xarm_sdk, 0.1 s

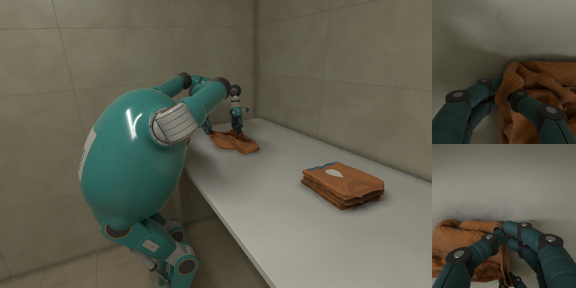R 384 268 71, 25 0 -97, 1 100 0, 0, tips 0 -5 147, 12 7 148, -12 9 149. L 569 270 40, -1 -13 -99, -1 -99 13, 0, tips 0 7 146, 12 -6 147, -12 -6 147. Base. Camera -102 -993 490, 36 87 -34, 91 -40 -5
right.set_servo_cartesian([384.3, 268.5, 71.4, 179.8, 14.7, 179.6])
right.set_gripper_position(0)
right.move_thumb(0.0, -5.3, 147.1)
right.move_index(11.5, 7.0, 147.8)
right.move_middle(-11.5, 8.8, 148.6)
left.set_servo_cartesian([569.3, 270.5, 40.2, 172.4, 0.4, -0.5])
left.set_gripper_position(0)
left.move_thumb(0.0, 6.6, 146.4)
left.move_index(11.5, -6.0, 147.4)
left.move_middle(-11.5, -5.5, 147.0)
base.move(0.0, 0.0, 0.0)

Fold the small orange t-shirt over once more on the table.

right.set_servo_cartesian([382.8, 268.6, 77.5, 180.1, 14.9, 179.7])
right.move_thumb(0.0, 1.0, 144.1)
right.move_index(11.5, 2.3, 145.9)
right.move_middle(-11.5, 2.6, 146.5)
left.set_servo_cartesian([571.2, 270.3, 40.0, 172.3, 0.1, -0.4])
left.move_thumb(0.0, -21.1, 129.3)
left.move_index(11.5, 15.8, 136.0)
left.move_middle(-11.5, 15.2, 135.5)
base.move(-0.1, 0.0, 0.0)
